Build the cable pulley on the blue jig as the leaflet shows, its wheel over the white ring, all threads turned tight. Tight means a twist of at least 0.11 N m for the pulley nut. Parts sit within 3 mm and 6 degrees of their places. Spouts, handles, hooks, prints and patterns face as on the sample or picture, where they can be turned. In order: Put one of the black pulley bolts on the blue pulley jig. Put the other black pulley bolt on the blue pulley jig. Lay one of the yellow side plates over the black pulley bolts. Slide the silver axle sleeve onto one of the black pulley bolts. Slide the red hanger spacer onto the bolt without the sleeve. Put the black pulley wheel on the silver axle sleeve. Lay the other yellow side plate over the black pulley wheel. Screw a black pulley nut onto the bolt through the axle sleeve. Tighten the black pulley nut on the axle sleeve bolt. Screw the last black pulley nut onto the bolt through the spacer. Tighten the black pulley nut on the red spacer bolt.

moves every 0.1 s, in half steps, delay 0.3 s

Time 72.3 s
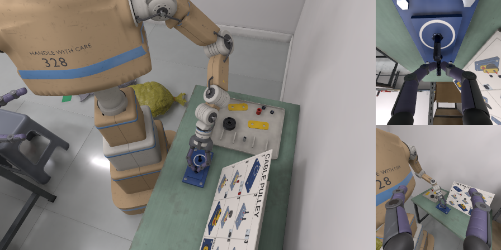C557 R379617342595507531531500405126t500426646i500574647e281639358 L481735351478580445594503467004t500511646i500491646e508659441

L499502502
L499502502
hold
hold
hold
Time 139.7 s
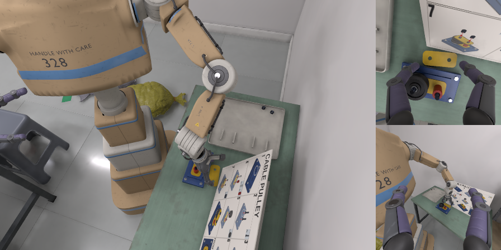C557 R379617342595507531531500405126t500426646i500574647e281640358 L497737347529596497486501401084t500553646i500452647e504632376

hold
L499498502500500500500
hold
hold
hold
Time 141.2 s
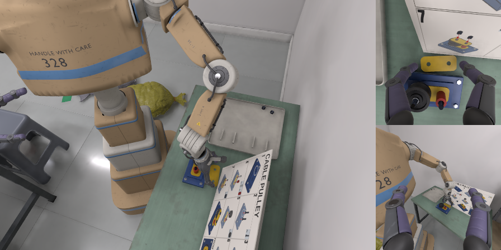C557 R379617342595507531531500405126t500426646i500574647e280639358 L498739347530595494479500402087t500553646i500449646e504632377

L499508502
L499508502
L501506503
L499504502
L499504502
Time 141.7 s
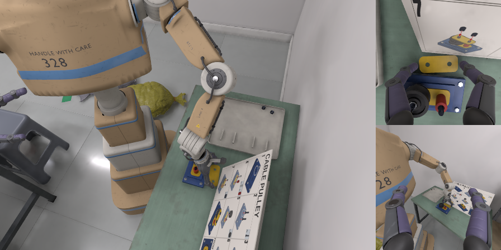C557 R379617342595507531531500405126t500426646i500574647e280639358 L498742347530595494479500402087t500553646i500449646e503634377

L499502502
L501502503
hold
L501500503
L501498503
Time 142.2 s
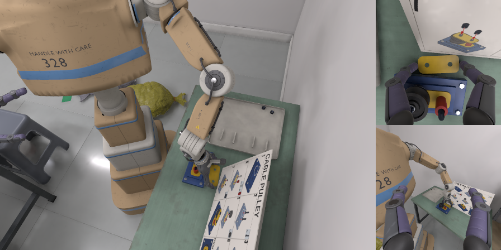C557 R379617342595507531531500405126t500426646i500574647e280639358 L498743347530595494479500402087t500553646i500449646e502635377

Li500500501
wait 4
Lt500495500i500504500
hold
Li500505500
Lt500497500i500505500
Li500505500
Lt500502500i500505500
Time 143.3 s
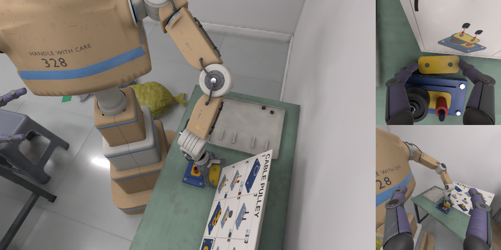C557 R379617342595507531531500405126t500426646i500574647e280639358 L498743347530595494479500402082t500549646i500450647e502635377

Li500505500
Li500505500
Li500505500
L500498500t500497500i500504500
Lt500493500i500509500
Lt500489500i500513499
Lt500491500i500514499
Lt500493500i500512499
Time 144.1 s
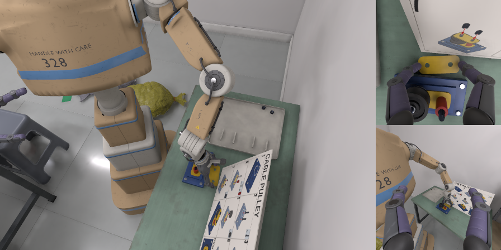C557 R379617342595507531531500405126t500426646i500574647e281639358 L498743347530595494479500402074t500547646i500457646e502635377

L501500503
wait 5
L499488504
L498472506
L491452507499502502500
L481440516499504502500
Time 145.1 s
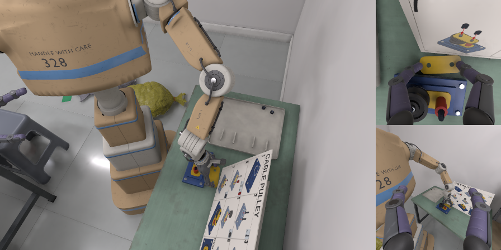C557 R379617342595507531531500405126t500426646i500574647e281640358 L498743347530595494479500402070t500546646i500459646e503635377

L465434529500508500500
L450438538501510498500
L446450538501510498500
L450466534500510500500e480488479
L464488526502508501500e478492480
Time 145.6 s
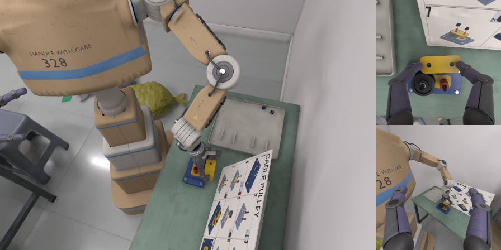C557 R379617342595507531531500405126t500426646i500574647e280640358 L491729352529595491474499403070t500546646i500459646e507628377

L477502519502508501500e481494484
L491506511
hold
hold
hold
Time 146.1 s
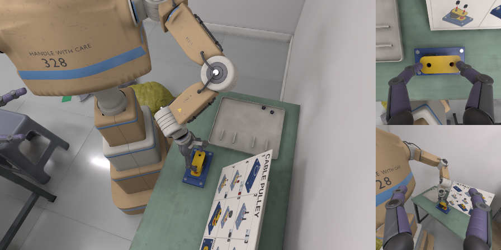C557 R379617342595507531531500405126t500426646i500574647e281640358 L483726357529595490468499405070t500546646i500459646e504626373

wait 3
L499498502
L500502500
L500502500502500501500
L501502503501498503500
L501502503
L501504503
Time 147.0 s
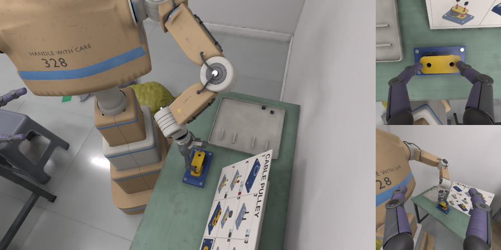C557 R379617342595507531531500405126t500426646i500574647e280640358 L483727357528595490468500405070t500546646i500459646e503627373

L499504502
L499504502
L501504503
L502502501
L502502501
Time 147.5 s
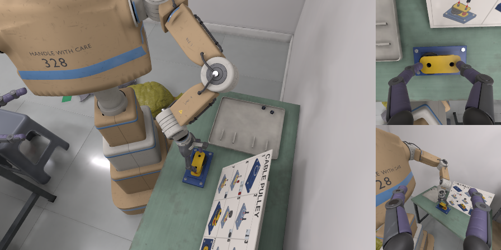C557 R379617342595507531531500405126t500426646i500574647e280640358 L483728357528596491468500405070t500546646i500459646e504628374

L499504502
L499504502
L501504503
L501502503
L501502503
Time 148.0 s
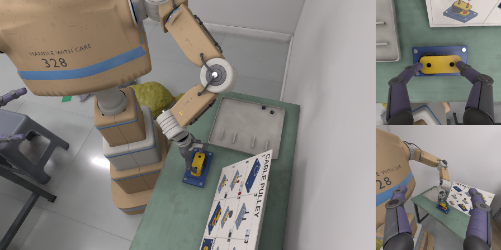C557 R379617342595507531531500405126t500426646i500574647e280640358 L483730357528596491468500405070t500546646i500459646e503629374

hold
L501500503
hold
hold
Li500511499
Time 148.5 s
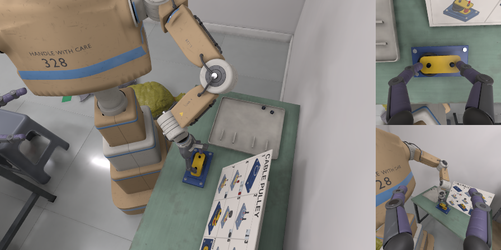C557 R379617342595507531531500405126t500426646i500574647e280640358 L483731357528596491468500405070t500546646i500459646e503629374

Lt500498501i500505501
L499498502t500507503i500494503
Lt500520502i500477502
Lt500527499i500471500
Lt500518498
L501498503t500509498i500486497
Lt500504499
